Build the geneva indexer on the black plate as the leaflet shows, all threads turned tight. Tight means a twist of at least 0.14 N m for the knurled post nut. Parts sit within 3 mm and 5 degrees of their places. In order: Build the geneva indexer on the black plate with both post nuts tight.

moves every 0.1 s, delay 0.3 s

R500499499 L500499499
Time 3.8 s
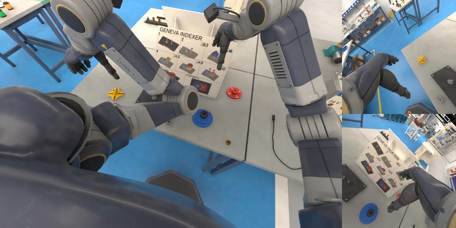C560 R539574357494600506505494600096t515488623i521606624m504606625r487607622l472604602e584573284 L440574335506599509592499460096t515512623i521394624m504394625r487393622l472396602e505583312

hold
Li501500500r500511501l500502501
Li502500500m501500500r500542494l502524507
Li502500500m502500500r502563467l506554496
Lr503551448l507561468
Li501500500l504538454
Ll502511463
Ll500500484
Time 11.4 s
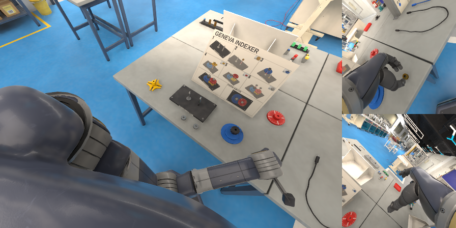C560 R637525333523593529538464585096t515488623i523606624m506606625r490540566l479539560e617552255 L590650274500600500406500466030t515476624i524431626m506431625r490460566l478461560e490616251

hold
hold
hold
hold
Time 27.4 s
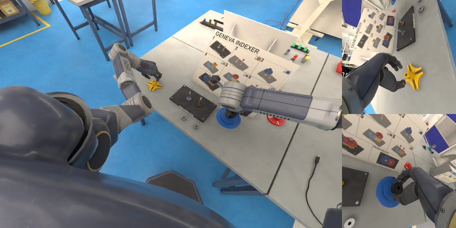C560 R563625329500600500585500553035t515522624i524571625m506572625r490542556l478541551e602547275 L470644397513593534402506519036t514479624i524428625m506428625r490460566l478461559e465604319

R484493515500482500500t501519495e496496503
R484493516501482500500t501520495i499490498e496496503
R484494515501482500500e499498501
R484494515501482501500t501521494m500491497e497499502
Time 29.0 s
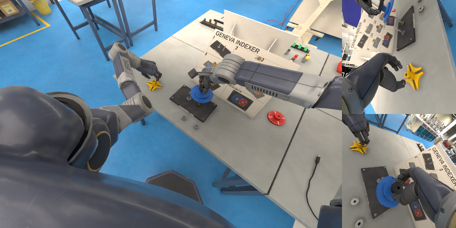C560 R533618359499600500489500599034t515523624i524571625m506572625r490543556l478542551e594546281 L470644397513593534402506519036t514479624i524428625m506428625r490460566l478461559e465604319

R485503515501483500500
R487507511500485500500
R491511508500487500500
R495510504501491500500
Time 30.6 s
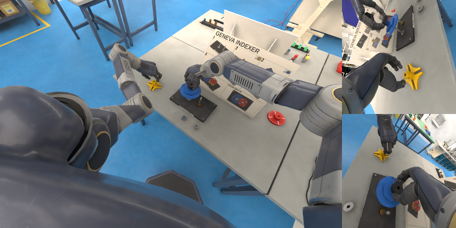C560 R523628369500600501450499587034t515523624i524571625m506572625r490543556l478542551e585559287 L470646397513593534402506519036t514479624i524428625m506428625r490460566l478461559e465605318

R500510498 L500510499
R500512498 L501509498
R500514499e496509500 L501506498
R500516499e495508501 L500504498
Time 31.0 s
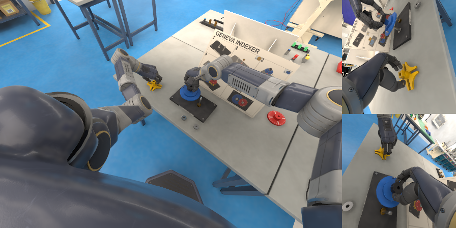C560 R523632368501600501450499587034t515523624i524571625m506572625r490543556l478542551e585561287 L470652397513593534402507519036t514479624i524428625m506428625r490460566l478461559e464605318

R500517498e494510502 L500501499
R501516498e496511500
R501513498e496510500
R500509498e496508500
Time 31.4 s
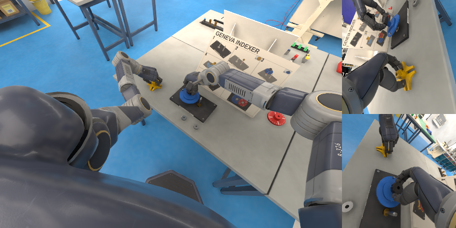C560 R523639369501600501450499587034t515523624i524571625m506572625r490543556l478542551e583565287 L470654397513593534402506519036t514479624i524428625m506428625r490460566l478461559e464606317

R500505499e497505500
R500502499e498503500
Re499502500
R501500498
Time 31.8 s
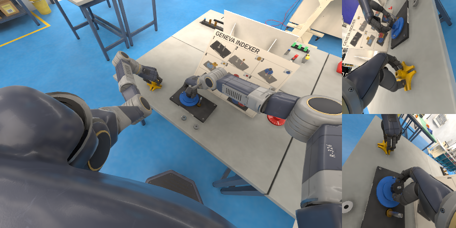C560 R523644369501600502450499587034t515523624i524571625m506572625r490543556l478542551e582568287 L470654397513593534402506519036t514479624i524428625m506428625r490460566l478461559e464606317

Rt503522494
hold
Rt502517496i498491498m500492497 Lt501497500i500504500m501504500
R500500498t500506499i499497499m500497499 Lt501491500i500505500m501505500
Rt499499500i500501500m500501500 Li500505500
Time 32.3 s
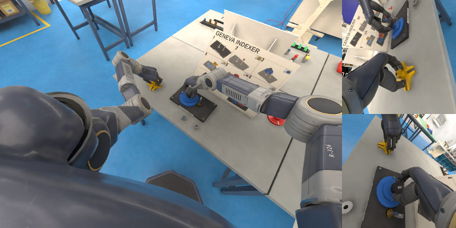C560 R523644369501600502450499587034t516523624i524571625m506572625r490543556l478542551e582568287 L470654397513593534402506519036t514479624i524428625m506428625r490460566l478461559e464606318

Rt499498500i500502500m500502500 Lt500497500i500505500m500505500
R500499498t500497500i500503500m500503500 Li500504500m500505500
R500496498t500497500i500503500m500503500 Lt500495499i499503499m499503499
R501491499 Lt502479494i498507498m499507497r500500498l501499498
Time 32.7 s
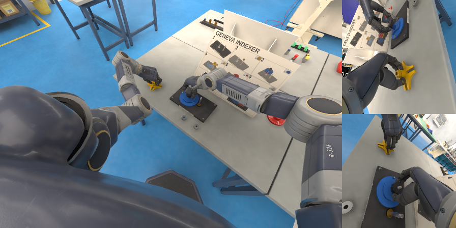C560 R523644369501600502450499587038t515521624i524573625m506573625r490543556l478542551e582568287 L470654397513593534402506519024t515472624i524434625m507432625r490460566l478461559e464606318

R501484499t500498500r500499501l500499501 Lt504467487i498513495m499512494r500500497
R502479497r500499502 Lt504468486i498515494m500514493l501499497
R510477492501504501500r500498506l501498505e514482496 L501495498t503469487i498516494m500516493r500500497
R519478485502508501500r500499504l501499504 L501488498t503472489i497516495m500515494r500500497l501500498
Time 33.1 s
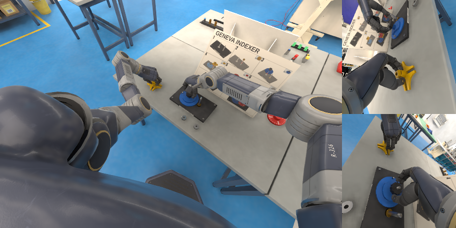C560 R523641369501600501450499587043t515518624i524576625m506576625r490543556l478541551e583566287 L470654397513593534402506519020t515469624i524435625m506434625r490460564l479461558e464606317

R530483478503512502500i499500500r500499506 L504477497500499501500t502473489i498515495l500500498
R538489472503515502500r500499505l500500504 L508467494500497501500t502474490i498513496m499513495r500500497l500500498
R543493470503516503500 L516460489500495500500t502477492i498512497m499512496l500500498
R544496470502517503500l501499503e535499466 L524459484500493500500t502479493i498511497m499511496r500499497l500499498
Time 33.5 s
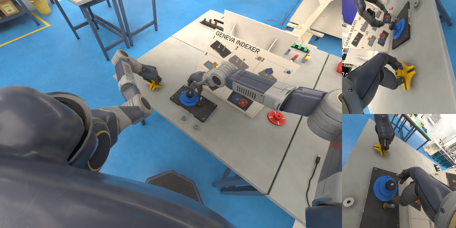C560 R531632363500600505460496592044t515517624i524576625m506576625r490541562l478540556e593557282 L471649397512593534402506518019t515469624i524436625m507434625r490460561l479460555e466606317

R545498471502517503500l501500501e531502465 L533464479499492500500t502481493i498510497m499510496l500499498
R545499473502517503500e528507462 L539471475499492500500t502483494i498509497m500509496r500499498l500499498e526508478
R546499476502517504500e525511460 L543477473500493500500t502484495i498508497m500508497r500499498e524509474
R547499478502517504500e521511460 L545482472500493499500t502483495l500499499e520509471
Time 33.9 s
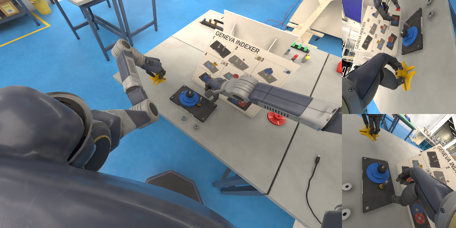C560 R550630351497600510485490598044t515517624i523576625m506576625r490540566l479539559e609556267 L481632391508593535400505508019t515470624i524436625m506434625r490459558l478459553e474608312

R547501480502517504500e517510462 L545487471500492499500t502481494i499509497m500509497r500499499e517511469
R547502483502517504500e513509464 L546490471500492500500t502479493i499510497r500498499
R548502486502517504500e510509466 L547493471500493500500t502478492m500510496
R548502489502517504500e507508470 L547495471500493500500
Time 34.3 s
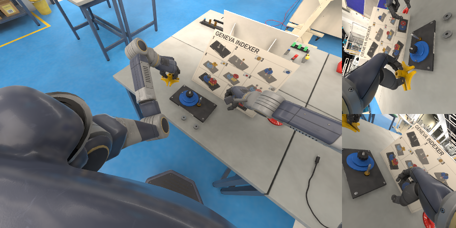C560 R571630342494599514512486598044t515517624i523576625m506576625r490540566l479539559e619562249 L500624379504593535400506496020t515470624i524436625m506435625r490458556l478458551e483613298

R549503492502517504500e504507476 L546499470500492499500t502479493
R550504494502517505500e503506478 L545503471500492499500
R550504496501516505500e501506485 L539508475501494500500
R550505498501516505500e500506490 L531512480501495500500
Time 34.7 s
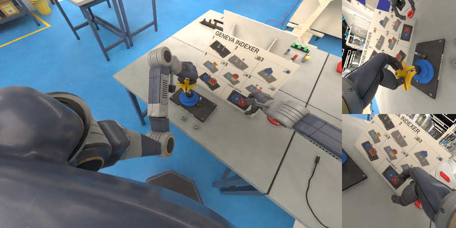C560 R593631337492598519538485591044t515517624i523576625m506576625r490540566l479539559e622565235 L521623366500593536401506485020t515470624i524436625m507434625r490457556l478458551e486617285

R550506501502517505500e500504493 L518514487
R550508502502517505500 L507512494500498499500
R549511503501516506500 L501508499500499499500
R547514504501516506500 L499505499
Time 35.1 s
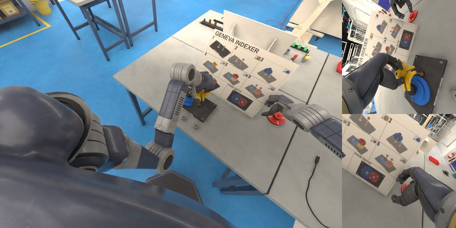C560 R616634337489596524561488578044t515517624i523576625m506576625r490540566l479539559e622567229 L535628358497593536403506477020t515470624i524436625m507434625r490457556l478458551e484620277

R538517504501514505500e496510512
R527519502501511503500e495511511 L499500500
R515517501501507502500e495511509
R504513500e497507507
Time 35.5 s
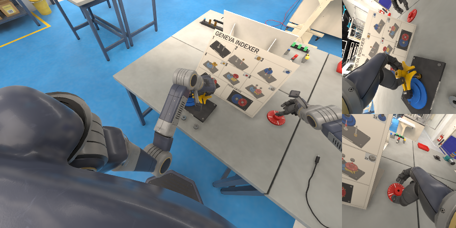C560 R636641339486595528578493562044t515517624i523576625m506576625r490540566l479539559e621571232 L536630357497593536403506476020t515470624i524436625m507434625r490457556l478458551e483621275

R500508500500501500500e498505506
R499504500
hold
L499499499
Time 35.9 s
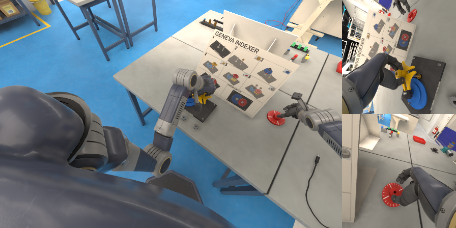C560 R640647339485594530582495556044t515517624i523576625m506576625r490540566l479539559e620575234 L536630357497593536403506476020t515470624i524436625m507434625r490457556l478458551e483621275

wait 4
R498498500 L498500500
R497498500 L497500500
hold
hold
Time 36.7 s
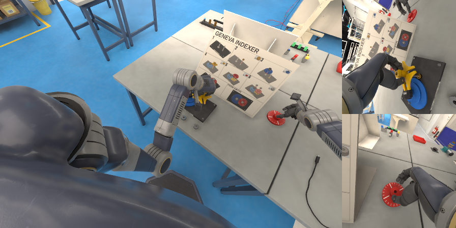C560 R640648339486594530582495556044t515517624i523576625m506576625r490540566l479539559e619575234 L536630357497593536403506476020t515470624i524436625m507434625r490457556l478458551e483621275

hold
R499501499 L499500500500499500500
R498504499500501499500 L498502500499498500500
R498508499 L498504500498498500500
R498511499 L498506500498498499500
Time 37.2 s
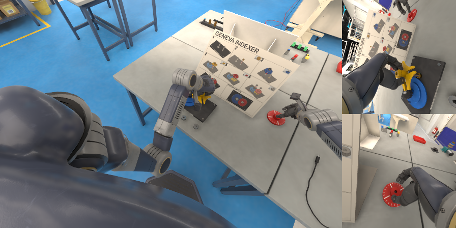C560 R640648339486594530582495556044t515517624i523576625m506576625r490540566l479539559e619575234 L535631357497593536403506476020t515470624i524436625m507434625r490457556l478458551e483621275

R498512499 L498508500
R498510499 L499509499
R499507499 L499511499499500500500
R499503499 L498513499
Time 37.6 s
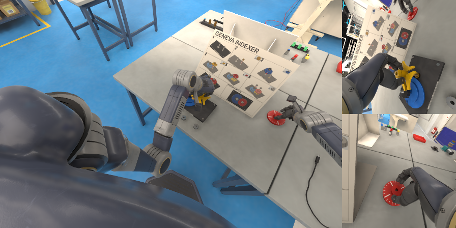C560 R640653339486594530583494556044t515517624i523576625m506576625r490540566l479539559e618579235 L535633358497594534404506473020t515470624i524436625m507434625r490457556l478458551e482621275

R499501499 L498515500
L498517500
Rt499500500 L498518499
L498517500
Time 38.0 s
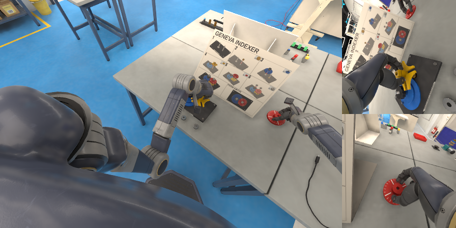C560 R640655339486594530583494556044t516517624i523576625m506576625r490540566l479539559e617580235 L535639357497594533404506473020t515470624i524436625m507434625r490457556l478458551e479622274

L498514500
L498509500
L498505500
Rt498500500 L498503500
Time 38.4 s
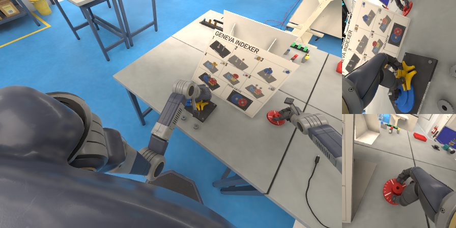C560 R640655339486594530583494556044t516517624i523576625m506576625r490540566l479539559e617580235 L535647357497594533404506473020t515470624i524436625m507434625r490457556l478458551e476623272

hold
hold
Rt499504500i500496500m500496500 Lt502485495i498508498m499508497
Rt499505500m500495500 Lt501495499i499503499m500503499
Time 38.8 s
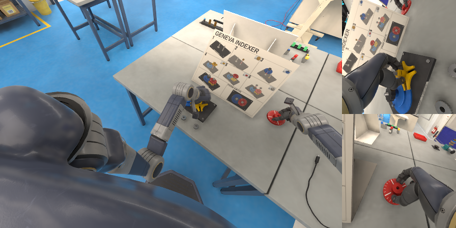C560 R640655339486594530583494556044t515518624i523576625m506576625r490540566l479539559e617580235 L535648357497594533404506473020t515469624i524436625m507434625r490457556l478458551e476624272

Ri500496500 Lt500501500i500499500m500499500
Rt500505500i500496500m500495500 L498499500t500502500i500498500m500498500
Ri500496500m500495500 L499496500t500503500i500497500m500497500
R499499500t500504500i500496500 L499492500t500504500i500497500m500497500
R499496500t499501500i501500500m500499500 L499485499t500506500i500495500m500496500r500502504l501502502
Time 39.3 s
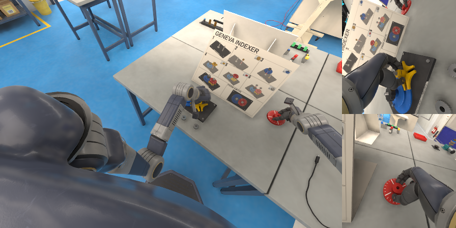C560 R640655339486594530583494556035t515521624i523571625m506571625r490540566l479539559e618580235 L535648357497594533404506473023t516471624i524433625m506432625r490457556l478458551e476624272

R498490499t500514497i499495499m500494498r500500499l500500499 L500480499m500498500l500501503
R495479499t502527492i499489497m499489496r500500497l500500497e505487497 L500475499i499498500r500502507l501502506
R490469498500499500500t502519495i499491498m499491497 L498473500t500502501r500500504
R480463495500498500500r500500497 L493471502500500499500r500500502l500500502
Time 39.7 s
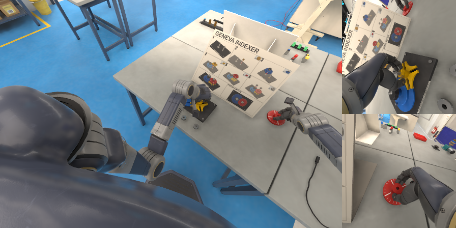C560 R640653339486595530583494556031t515523625i524569625m506569625r490540566l479539559e618580234 L535643357497594533404506473033t515477624i524428625m506428625r490458559l478460553e478623273

R470462493500498500500m500490496r500500497l501501498 L486470505500500497500r500500502l500500502e513495508
R461467491500497500500t501518494i498491497l501501498e505487492 L475471510500501495500
R454473491499497500500t501519494i498490497r500500497l501501498e503491495 L465476515499501494500r500500502l501501502
R450478492499498500500t501520494r500501497l500500498e501496500 L457485519499501494500r500500502
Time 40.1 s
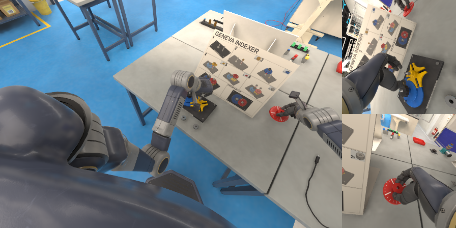C560 R632639337486594530582494557029t516526624i524569625m506569625r490540562l479540556e621573230 L532630359499594533404508473036t515479625i523428625m506428625r490459563l478460557e482621276

R448482493500498500500t502522493m500489496l500500498e500499503 L454493521500501494500l500500501
R447486495500497500500t502523493i499489497r500501498l500500498e499500509 L456501520500501494500r500501501
R446488497500497500500r500501498l500501498e498501516 L462507517499501495500
R446490501500497500500e496504523 L473509511499501496500
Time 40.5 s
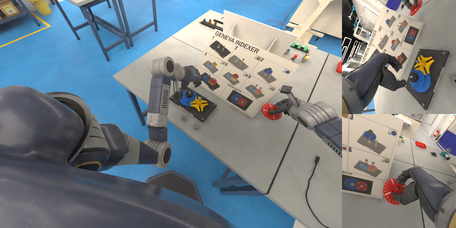C560 R611629333485595529580494560028t516525624i523568625m506568625r490541559l479540553e622570228 L516623366508594533405517475036t515479625i523428625m506428625r490459565l479461559e483619283

R446492504e493505531 L484508506500500498500
R447493508500498500500t501522493i499490497r500501499e490505536 L493505502
R447494512500497500500e486505541
R448496515500497501500e482505543 L499500499500500500500
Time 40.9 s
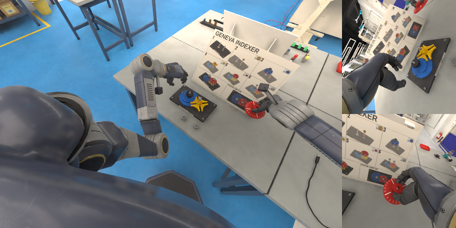C560 R588624334485595528578494563028t516525624i524568625m506568625r490541557l478541551e620572237 L504626372514594532406522476036t515479625i523428625m506428625r490460566l478461559e481619287

R450498519500497500500t502521494i498491498m500490496r499501499e478505544
R451499522500497500500e473503545
R452500524e470502543
R453502526500498500500e467503540
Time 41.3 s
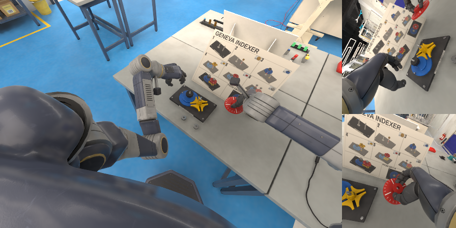C560 R565623341483595528575494566028t515525624i524568625m506568625r490542556l478541551e612574256 L503627372514594532406522476036t515479625i523428625m506428625r490460566l478461559e481619287

R455504526500497500500e466502536
R462508523e469503528
R471511518501499500500e474505519
R483511510501499500500t501520494e484505510
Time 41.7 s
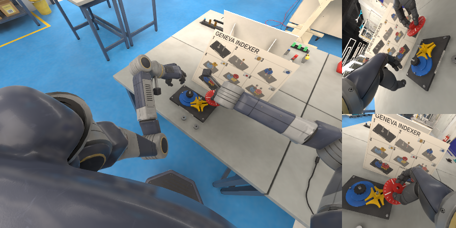C560 R545624352482595526572494569028t516525624i523568625m506568625r489543556l478541551e598575274 L503627372514594532406522475036t515479625i523428625m506428625r490460566l478461559e481619287

R493510503e493504503
R499507500
R501504499
hold
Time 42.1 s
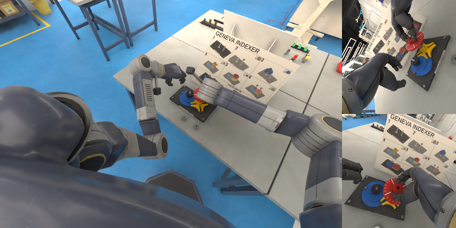C560 R536629357482595527571494570028t516525624i523568625m506568625r489543556l478541551e590577279 L503627372514594532406522475036t515479625i523428625m506428625r490460566l478461559e481619286

R500500499
hold
hold
hold
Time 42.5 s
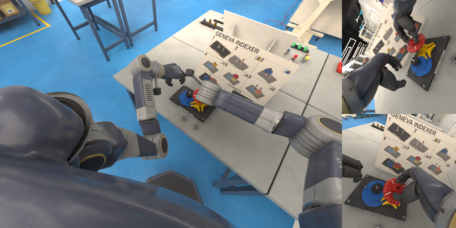C560 R536631358482595527571494570028t516525624i523568625m506568625r489543556l478541551e590578279 L503627372514594532406522475036t515479625i523428625m506428625r490460566l478461559e481619286

hold
L501499499
R501499498 L502499499
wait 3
R500501499500498500500
R500502499499497500500
